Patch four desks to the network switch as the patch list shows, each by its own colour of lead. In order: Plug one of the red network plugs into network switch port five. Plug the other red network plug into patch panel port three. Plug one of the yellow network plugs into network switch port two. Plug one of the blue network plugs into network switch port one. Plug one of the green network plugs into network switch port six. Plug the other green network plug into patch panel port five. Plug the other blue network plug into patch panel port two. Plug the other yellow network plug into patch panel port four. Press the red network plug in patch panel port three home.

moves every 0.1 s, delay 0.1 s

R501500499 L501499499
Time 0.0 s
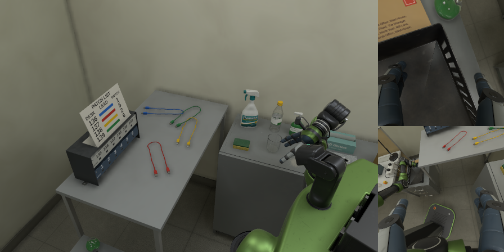C536 R596684463434574510536519591126t500425646i512574647m488574647e655715521 L405830423481592536575490566126t500575645i512426647m488426647e486778371

R501498499 L501498499
R501496499e497497501 L501496499e499495500
R501491499e497493501 L500492500e499491501
R501487499e497488501 L500487500e499485501
R501483499e497484501 L500482500e499481501
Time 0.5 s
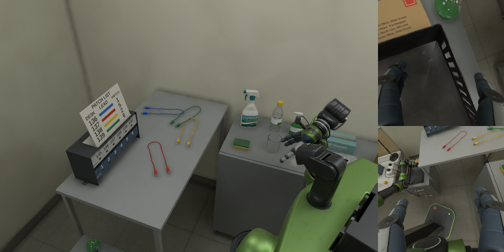C536 R596683463434575510536519591126t500425646i512574647m488574647e655714521 L405828423481592536575490566126t500575645i512426647m488426647e486777371

R501478498e497479501 L501477499e499477500
R501474498e497475501 L501473499e499474500
R501469498e497470501 L501469499e499473500
R501467499e496468501 L500467499e499473500
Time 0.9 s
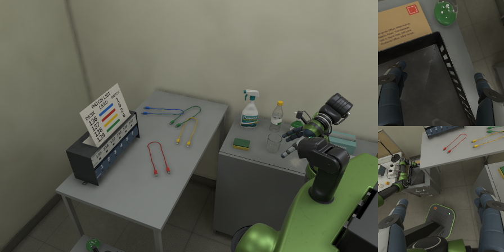C536 R596676463434575510536519591126t500425646i512574647m488574647e655707521 L405821423481592536575490566126t500575645i512426647m488426647e486770371

R501469499e496471501 L500469500e499473500
R501472499e496474501 L500472500e499473501
R501474499e497476501 L501473500e499473500
R501474499e497475501 L501473499e499473500
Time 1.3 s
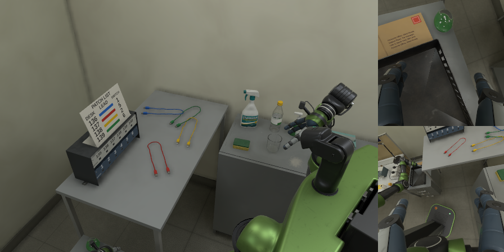C536 R596666463434575510536519591126t500425646i512574647m488574647e655696521 L405811423481592536575490566126t500575645i512426647m488426647e486761371

R501473499e497475501 L501472499e499473500
R501474499e496475501 L501474499e499473500
R501473499e496474501 L500473499e499473500
R501474499e496475501 L500474499e499473500
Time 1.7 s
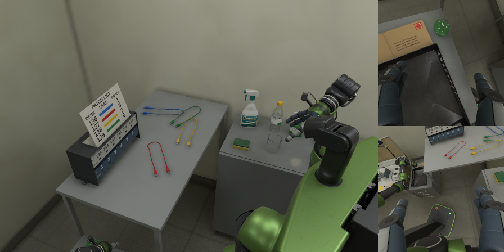C536 R596657463434575510536519591126t500425646i512574647m488574647e655688521 L405802423481592536575490566126t500575645i512426647m488426647e486753371

R501474499e497475501 L500473499e499473500
R501474498e497476501 L501474499e499473500
R501473498e497474501 L501472499e499473501
R501473499e496474501 L501473500e499473501
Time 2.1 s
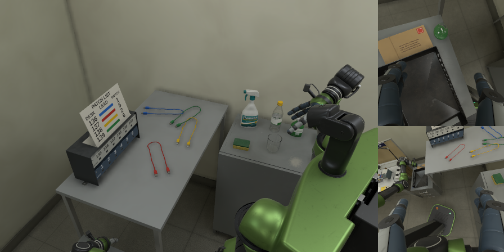C536 R596648463434575510536519591126t500425646i512574647m488574647e655679521 L405794423481592536575490566126t500575645i512426647m488426647e486744371

R501473499e496475501 L501473500e499473501
R501474499e496476501 L501474500e499473501
R501474499e496476501 L500474499e499473500
R501475499e496476501 L500474499e499473500
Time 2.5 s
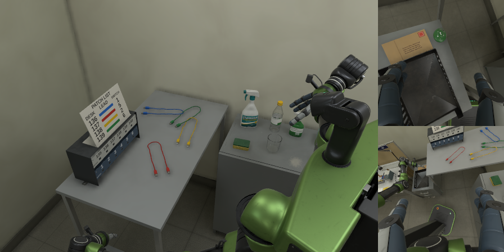C536 R596639463434575510536519591126t500425646i512574647m488574647e655670521 L405785423481592536575490566126t500575645i512426647m488426647e486735371

R501475498e496476501 L500474499e499473500
R501473498e496475501 L501473499e499473500
R501474498e497475501 L501474499e499473500
R501473499e497474501 L501473499e499473500
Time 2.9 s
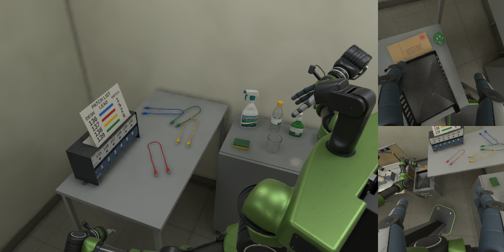C536 R596631463434575510536519591126t500425646i512574647m488574647e655661521 L405776423481592536575490566126t500575645i512426647m488426647e486726371

R501474499e496476501 L501474499e499473501
R501474499e496476501 L501473499e499472501
R501473499e496474501 L500472499e499471501
R501472499e496473501 L500471499e499471501
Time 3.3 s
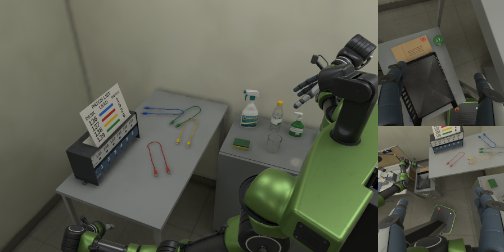C536 R596622463434575510536519591126t500425646i512574647m488574647e655653521 L405767423481592536575490566126t500575645i512426647m488426647e486718371

R501471498e496473501 L500471499e499472501
R501473498e496475501 L501473499e499473501
R501474498e497475501 L501474500e499473501
R501475499e496476501 L501474500e499473501
